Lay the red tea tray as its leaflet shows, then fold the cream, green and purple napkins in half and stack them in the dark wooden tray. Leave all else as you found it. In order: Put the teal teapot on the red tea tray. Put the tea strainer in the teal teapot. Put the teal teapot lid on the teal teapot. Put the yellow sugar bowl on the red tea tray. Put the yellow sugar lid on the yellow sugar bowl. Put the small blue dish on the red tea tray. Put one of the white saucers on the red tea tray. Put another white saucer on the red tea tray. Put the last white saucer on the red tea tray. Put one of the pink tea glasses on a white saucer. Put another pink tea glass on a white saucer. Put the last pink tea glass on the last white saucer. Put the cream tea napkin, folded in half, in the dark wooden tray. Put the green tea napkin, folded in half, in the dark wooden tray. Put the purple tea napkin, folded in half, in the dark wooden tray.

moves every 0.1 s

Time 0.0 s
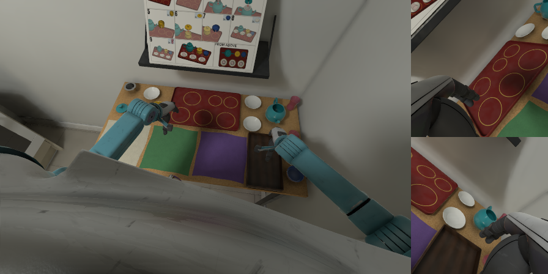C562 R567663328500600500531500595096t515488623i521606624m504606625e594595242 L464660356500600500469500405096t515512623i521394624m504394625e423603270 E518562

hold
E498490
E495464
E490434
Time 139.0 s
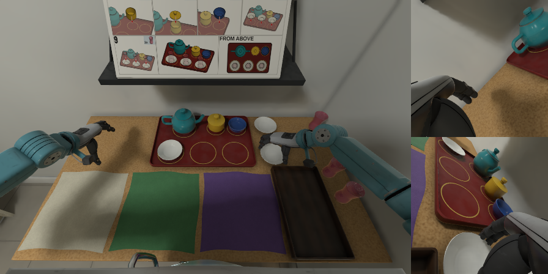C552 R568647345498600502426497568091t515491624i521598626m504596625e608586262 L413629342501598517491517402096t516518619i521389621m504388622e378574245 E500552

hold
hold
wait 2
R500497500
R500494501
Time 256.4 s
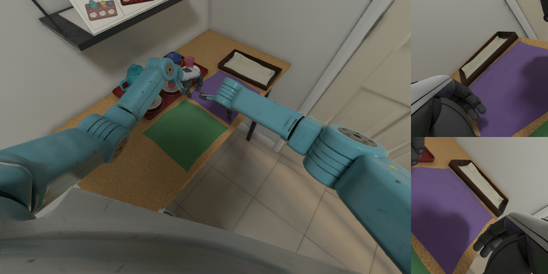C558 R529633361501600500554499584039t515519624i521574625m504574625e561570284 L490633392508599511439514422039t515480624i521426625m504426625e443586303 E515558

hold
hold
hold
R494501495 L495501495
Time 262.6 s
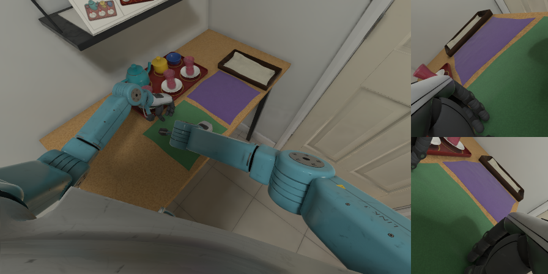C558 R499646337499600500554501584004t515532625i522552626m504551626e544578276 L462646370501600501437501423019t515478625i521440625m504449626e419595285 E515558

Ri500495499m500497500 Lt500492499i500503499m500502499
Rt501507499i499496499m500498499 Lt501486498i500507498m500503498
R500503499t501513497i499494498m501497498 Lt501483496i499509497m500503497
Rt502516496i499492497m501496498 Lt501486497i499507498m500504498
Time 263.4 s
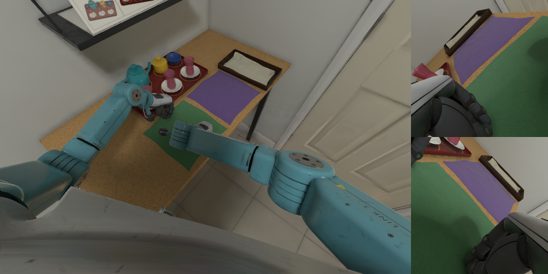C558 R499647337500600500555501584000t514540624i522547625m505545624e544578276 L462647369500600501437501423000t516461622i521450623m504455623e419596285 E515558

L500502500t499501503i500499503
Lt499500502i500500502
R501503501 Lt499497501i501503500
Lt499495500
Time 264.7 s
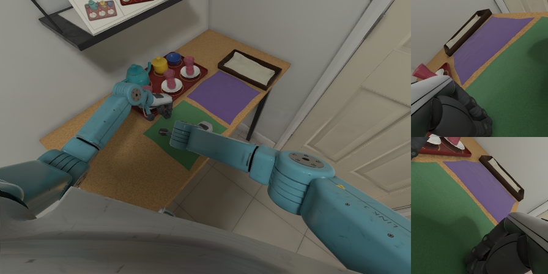C558 R499647337499600500554501584000t514540624i522547625m504544624e544579276 L462646369500600500437500423000t515459625i521451625m504455625e419595286 E515558

R501502501 Lm501503498
hold
hold
Ri498492497
hold
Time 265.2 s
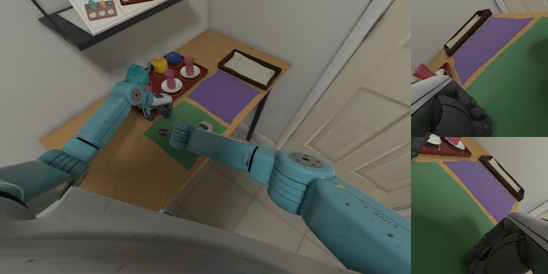C558 R499647337499600500554501584000t514540623i522547624m504544624e544579276 L462646369500600500437500423000t515459625i521451625m504455625e419595285 E515558

hold
hold
R502500501501501499500 L499500501
R503498501 L499498500t502485494
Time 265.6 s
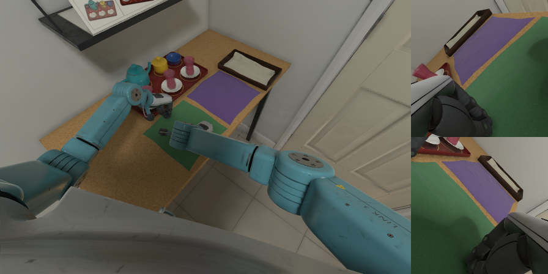C558 R499646337500600500555500583000t515540624i522547625m504544624e544578276 L461646369500600500437500423000t515458625i521451625m504454625e419595285 E515558

R502497501t501507497i499496498m500502499 L499497500t501490496i499506497m500499499
R500496500t501504499i500502500m500506500 L500497500t501495498i499502499m500497500
Rt501495501i500512502m499516503 L500498500t500505500i500492500m500490500
Rt501489501i500517501m500517501 Lt500511500i500489500m500487501
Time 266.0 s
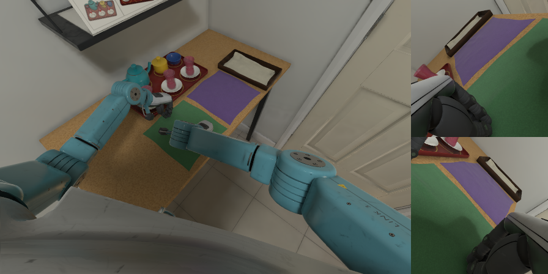C558 R499645337500600500555499583000t515538624i521551626m504555626e545578276 L461645369500600501437501423000t515460624i521447625m504448624e419595285 E515558

Rt501485500i501520501m500518500 Lt500516500i500483500m500483501
Rt500488500i500517500m500512499 Lt500514500i500485500m500485501
Ri500509499m500507500 Li500491500m500490500
hold
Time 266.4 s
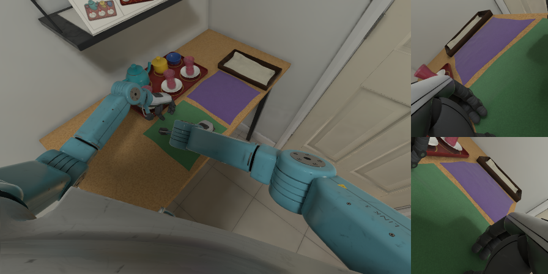C558 R499645337500600500555499583030t515524624i521570626m504569625e545578276 L461645369500600501437501423029t515475624i521431625m504431625e419595285 E515558

hold
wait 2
Rt500497500i500503500m500503500 Lt500502500i500498500m500498500
Rt500492500i500508500m500509500 Lt500508500i500492500m500492500
Rt500490500i500510500m500510500 Lt500510500i500490500m500490500
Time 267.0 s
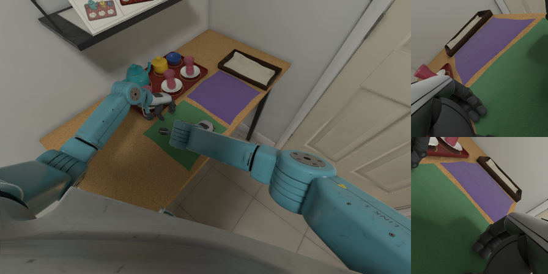C558 R499645337500600500555499583037t515521624i522573625m504573625e544578276 L461645369500600501437500423036t515478624i521428625m504427625e419595285 E515558

Li500492500
hold
hold
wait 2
Rt500498500i500502500m500502500 Lt500502500i500498500m500498500
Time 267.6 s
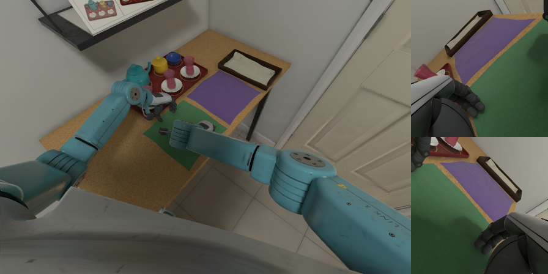C558 R499645337500600500555499583052t515514624i522580625m504580625e544578276 L461645369500600501437501423051t515486624i521420625m504420625e419595285 E515558

Rt500493500i500506500m500506500 Lt500507500i500493500m500494500
Rt500494500m500506500 Li500494500m500494500
hold
hold
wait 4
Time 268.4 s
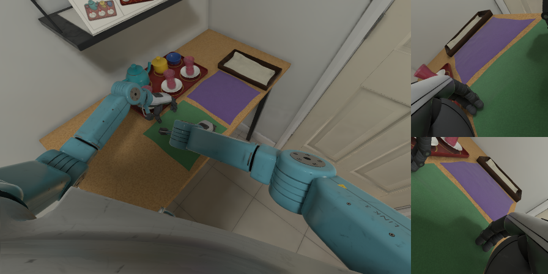C558 R499645337500600500555499583064t515508624i522586625m504586625e544578276 L461645369500600501437501423064t515493624i521414625m504414625e419595285 E515558

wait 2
R500502500 L500502500
R500504500 L500504500
R500504500 L500504500
R500504500 L500504500
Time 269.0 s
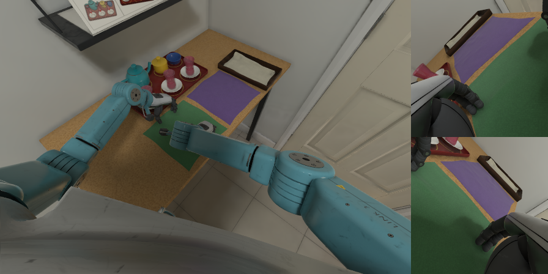C558 R499646337500600500555499583064t515508624i522586625m504586625e544579276 L461646369500600500437500423064t515493624i521414625m504414625e419595285 E515558

R500504500 L500504500
R500505500 L500505500499500500500
Lt501500500
R500504500
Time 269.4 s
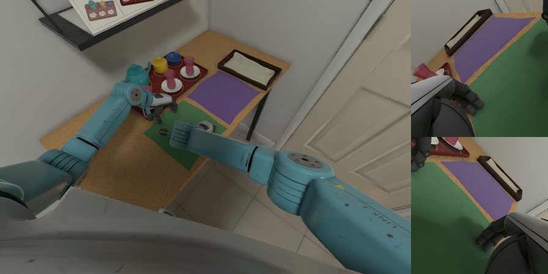C558 R499647337500600501555499583064t514507624i522586625m504586625e543579276 L461647370500600500437501423064t515494624i521414625m504414625e419595286 E515558

Rm501501501 Lm500498501
Rt501500501
Lt501499500
R500503500t501504500i499498500m501499500 Lt501496500i500502500m500501500
Rt501511499i499493500m500497500 Lt501489500i500507500m500503500
Rt501518498i499489499m500494499 Lt501482499i499511500m500506500
Rt501521498i500489499m500493499 Lt501479498i499512499m500507499
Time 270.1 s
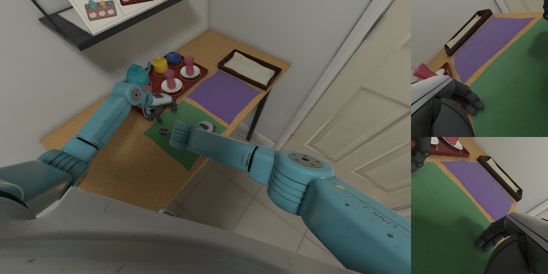C558 R499646337500600501555499583054t515514624i521580625m504585625e544579276 L461646370500600501437501423057t515489624i521418625m504416625e419595286 E515558

R501504500t501519498i500490499m500491499 Lt501480498i500511499m500508499
Rt501512499m500493500 Li500511498m500508499
Ri500496500m500494500 Lt501493499i500511499m500507500
Rt501504499m500496500 Lt500499500
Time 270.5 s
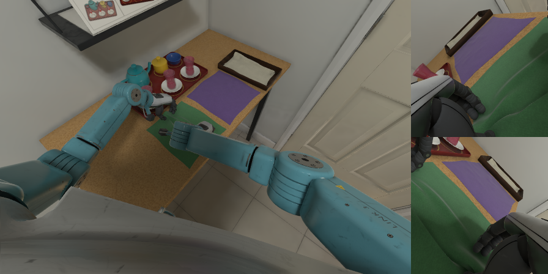C558 R499647337500600500555500584034t515524624i521570624m504576624e544579276 L462647370501600501437501423029t516470622i521426624m504426624e419595286 E515558

Rt501505499m500496500 Lm500504501
Rt501503500 L499505498t499503501i500505500
R502504501t501508499i500497500m500496500 Lt500497500i500508499m500504500
Rt501515497i500493499m500494499 L498506498t500496499i500507499m500505499
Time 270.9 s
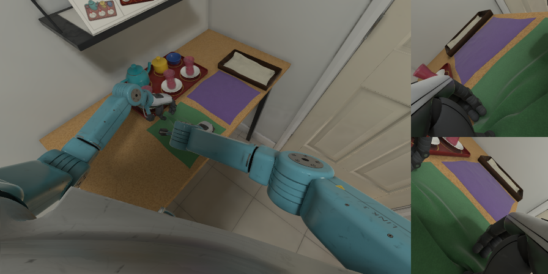C558 R499647337500600500555500584031t515525624i521568624m504572624e544579276 L462647370501600501437502423026t516471623i521431625m504428625e419595285 E515558

Ri500493499 Lt500497500i500505500m500504500
Rt501510498i500496499m500497500 Lt500501500i500501500
Rt500501500i500499500 Lt500503501i500499500
Rt500496502i500501501 Lt500503501
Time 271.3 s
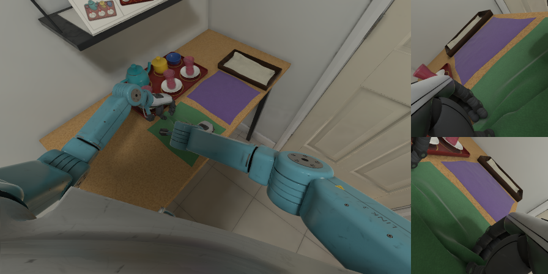C558 R499647337500600501555499584014t516536622i521563623m504567624e543579276 L462647370501600501437502423022t516469623i521435624m504429625e419595285 E515558

Rt500495502i500502501m500500501 Lt500503501i500498501
Rt500495502i500502501 Lt500504501i500498501
Rt500497501i500501501m500499501 Lt500502501i500499501
Rt500502500i500498500m500497500 L498505498t500497500i500502500m500505500
Rt500507498i500494499m500495499 Lt500492498i500506498m500507499
L498505498t501490497i500507498m500508498
Rt500507498 Li500506499m500508499
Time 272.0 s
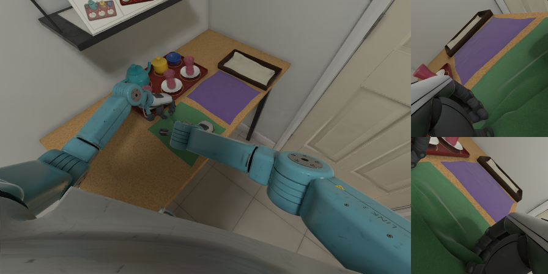C558 R499647337500600501555499583007t516539621i521560624m504563624e543579276 L462647370501600501437501423013t516463622i521439623m504432624e419595285 E515558

Rt500504499i500496499m500497500 L498504498
Ri500495499 Lt500498500m500505500
Rt500503500m500498500 Lt500498500i500502499m500505499
Rm500498500 Lt500497500i500502499m500506499
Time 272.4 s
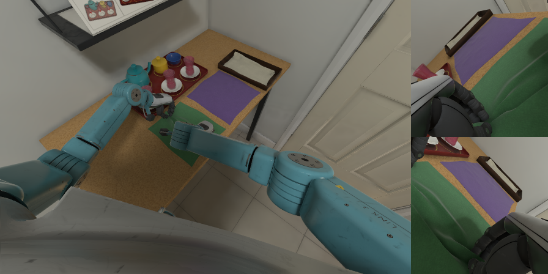C558 R499647337500600501555499583002t516543621i521559624m504560624e543579276 L462647370501600501437501423006t517459621i521442623m504435624e419595285 E515558

Rt500503500i499494499m500498500 Li500502499
Rt500503499m500498500 Li500502500
Rt500504499i500493499m500497500 Lt500497499m501504499
R500503498i500493498 Li500503500
Rt500504499i500493498 Lm500505499
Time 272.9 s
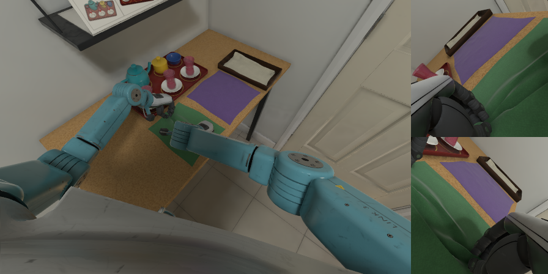C558 R499647337500600501555499583000t516544621i521558625m504558624e544579276 L461647370501600501437501423002t516458621i521444623m504439624e419595285 E515558

Rt500505498i499492497m500497499 Lt500497499m500504500
Lt500496499i500504499
Lm500503500
hold
Lt500495499i499504499
Li499505499
R500502498 L499502498m500503499
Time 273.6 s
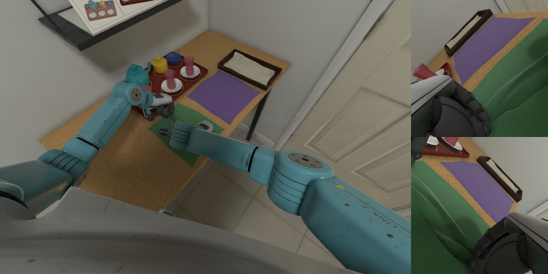C558 R499647337500600501555499583000t516544621i521557624m504557624e544579276 L462647370501600501437501423000t515458622i521444624m504441624e419595285 E515558

R500500498 L499500498t501494498m500504499
R500498498 L499498499i500506498
R500495499 L499496499m500503499
R500493500 L499493500501500500500t501493498i500506498
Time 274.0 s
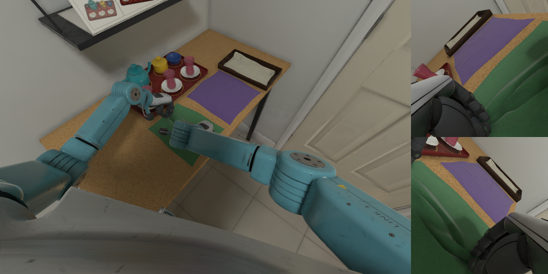C558 R499645337500600501555499583000t516544621i520557624m504556624e545579276 L461645369500600500437500423000t515458622i521444624m504444624e419595285 E515558

R500493500 L499492500m500502500
R500493500500500499500 L500492500
R499492500 L500492499500499500500i500507498m500503500
R499492499 L500492500t501493497
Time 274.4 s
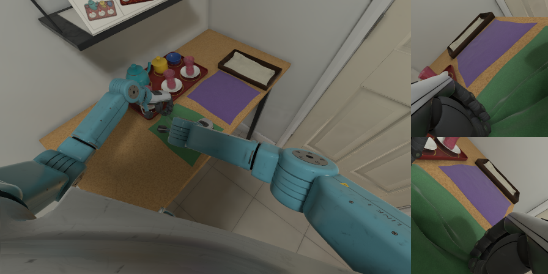C558 R499642337501600501555499583000t516544621i520557624m504556624e545578277 L461642369500600501437501422000t515457622i521444625m504445624e418595285 E515558

R500493499 L500493500500500499500t501492497i499508497
R501496500500499500500
Lm501503498
hold
Lm500502499
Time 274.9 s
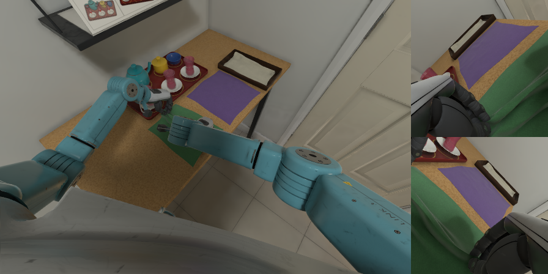C558 R499640337501600501554499584000t516544621i520557624m504556624e547577277 L461640369501600501437502422000t515458622i521445625m504446624e417595285 E515558

Lm500502499
L500499499
R499496500501500499500 L500495499501500500500
R499490500502500499500 L499491500
R499486500 L499487500501500499500
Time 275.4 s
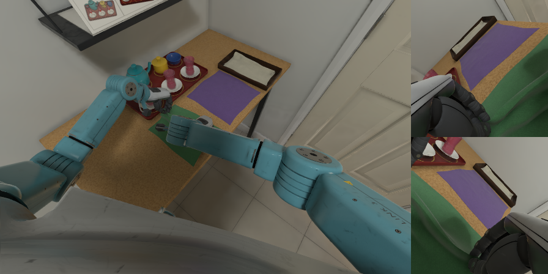C558 R499638337502600502554497584000t516544621i520557624m504556624e547577277 L461638369501600502437502422000t515458622i521445625m504446624e416595285 E515558

R501485500501500499500 L500485500502499498500
R500484500502500499500 L500484500
R500484500502500499500 L500484500502500499500
R500484500502500499500 L500483500502500499500
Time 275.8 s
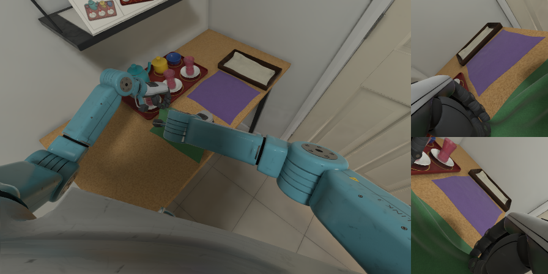C558 R499630337503600505554494584000t516544621i520557624m504556624e548576279 L461631369503600505438506422000t515458622i521445625m504446624e414594284 E515558

R500484500502500498500i500493498e503492505 L500484499501500498500
R500484500502500498500 L500483500502500498500
R500484500t501506498 L500483500
R500484500502500499500 L499484500501500499500
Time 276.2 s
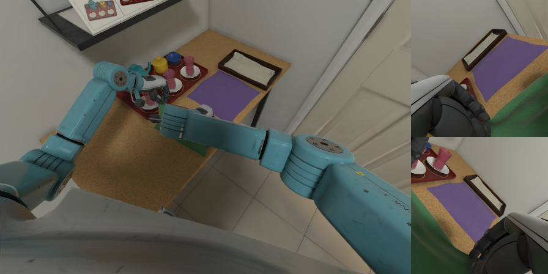C558 R499623337505600508554491584000t516543622i521556625m504555623e550573281 L461623369506600507438509422000t515458622i521445625m504446624e413593284 E515558

R500484500 L500485500501500499500
R499486500502500499500 L500486500502500499500
R500487500i500493497 L500487500502500499500
R500488500501500499500 L500489500501500499500
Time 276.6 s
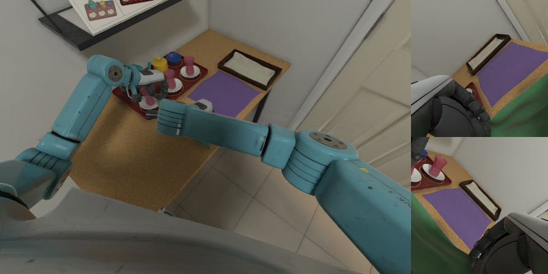C558 R499618337506599510554488583000t516543622i521556625m504555623e550571282 L461618369507599510438512422000t515458622i521445625m504446624e411592285 E515558

R500490500501500499500 L500490500501499499500
R499492500501499499500 L500491500
R499493500 L499493500501500499500
R500495500 L500495500
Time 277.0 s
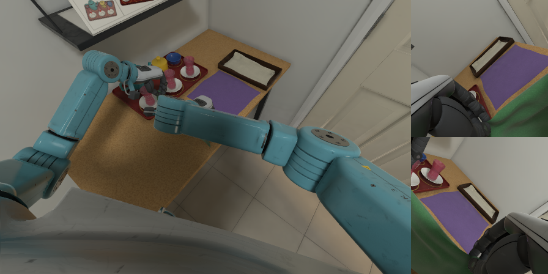C558 R499614337507599512553486584000t516544622i521556624m504555623e550570283 L461614369508599511439514422000t515458622i521445625m504446624e411591285 E515558

hold
hold
hold
hold
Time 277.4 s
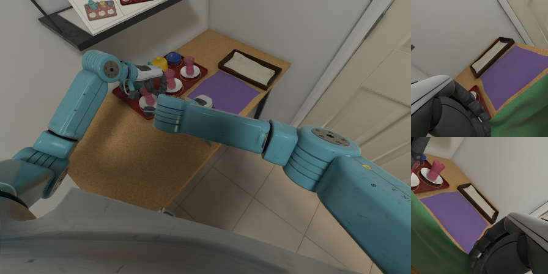C558 R499613337507599512553486584000t516544622i521556624m504555623e550569283 L461613369508599511439514422000t515458622i521445625m504446624e411591285 E515558

hold
R500501501501500500500
hold
hold
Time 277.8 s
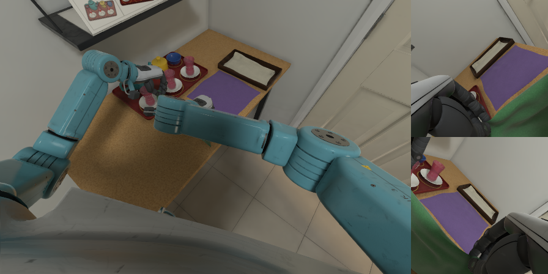C558 R499614337507599512553486584000t516544622i521556624m504555623e550570283 L461613369509599511439514422000t515458622i521445625m504446624e411591285 E515558

hold
hold
hold
hold
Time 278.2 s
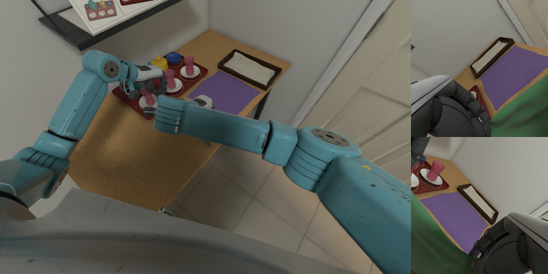C558 R499614337507599512553486584000t516544622i521556624m504555623e550570283 L461613369509599511439514422000t515458622i521445625m504446624e411591285 E515558

B503499500
B509497500
R501500501 L500501501 B517493500
B526489500
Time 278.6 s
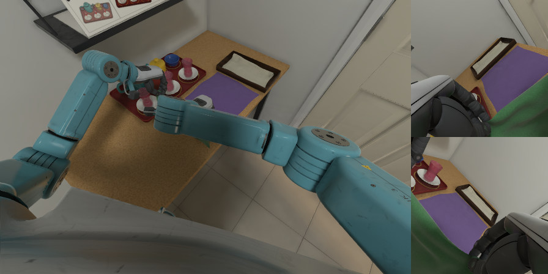C558 R499614337508599513553485584000t516544622i521556624m504555623e550570282 L461614369509599511439514422000t515458622i521445625m504446624e410591284 E515558

B535486500
B543484499
B549482499
B553480500
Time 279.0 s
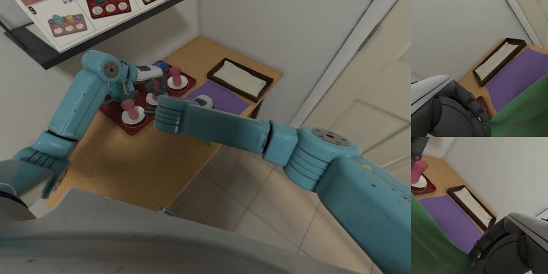C558 R499614337508599512553485584000t516544622i521556624m504555623e549569280 L461614369509599511439514422000t515458622i521445625m504446624e409591282 E515558

B557478500
B560477500
B561476500
B561476499
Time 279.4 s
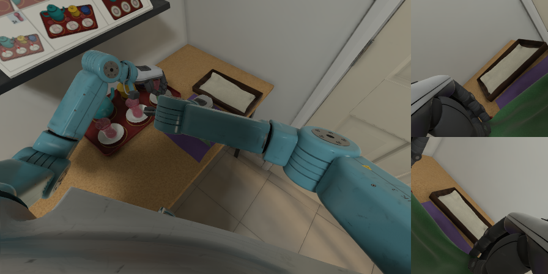C558 R499614337507599512553486584000t516544622i521556624m504555623e550569283 L461614369509599511439514422000t515458622i521445625m504446624e410591285 E515558

B560477499
B557479500
B552480500
B547482500
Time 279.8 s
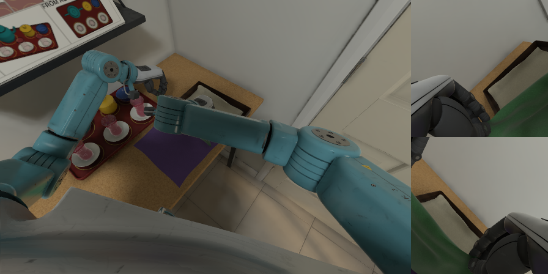C558 R499614337507599512553486584000t516544622i521556624m504555623e549569280 L461614369508599511439514422000t515458622i521445625m504446624e409591282 E515558

B541484500
B534487500
B525490500
B516494500
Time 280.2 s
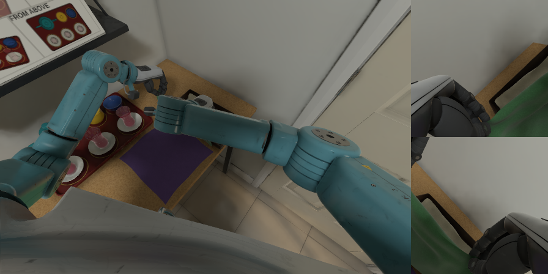C558 R499614337507599512553486584000t516544622i521556624m504555623e550569282 L461614369508599511439514422000t515458622i521445625m504446624e410591284 E515558

B508497499
hold
hold
hold
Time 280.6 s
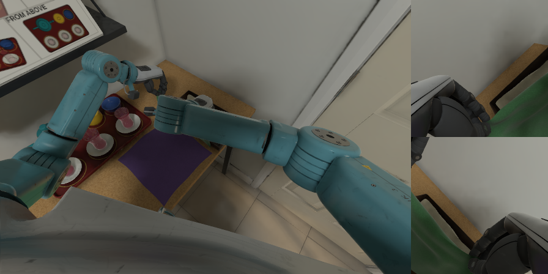C558 R499614337507599512553486584000t516544622i521556624m504555623e550570283 L461614369508599511439514422000t515458622i521445625m504446624e411591285 E515558

hold
hold
hold
hold
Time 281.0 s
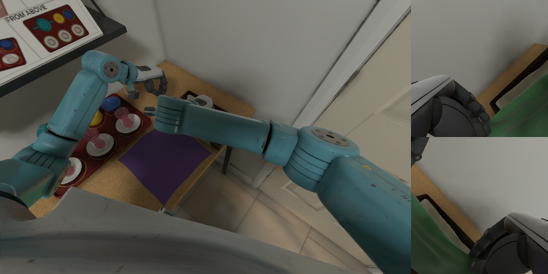C558 R499614337507599512553486584000t516544622i521556624m504555623e550569283 L461614369509599511439514422000t515458622i521445625m504446624e411591285 E515558

hold
hold
hold
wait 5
R503503500 L502503500
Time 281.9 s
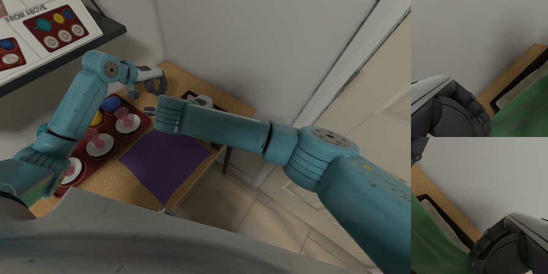C558 R499614337507599512553486584000t516544622i521556624m504555623e550570283 L461614369509599511439514422000t515458622i521445625m504446624e411591285 E515558

R506506501 L505506500
R507508501499499500500 L507508500499500501500
R508508501 L507509500499499501500
R509509501499500501500 L508510501
